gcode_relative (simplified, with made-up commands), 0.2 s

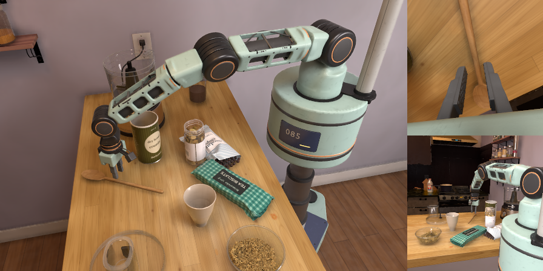R 617 -451 1030, 1 0 -100, 96 29 1, 24. Camera 1099 248 1841, -64 -45 -63, -56 83 -2

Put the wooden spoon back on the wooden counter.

G91 G1 X-6.8 Y4.7 Z34.0 A-0.1 B0.2 C0.0 S56.6
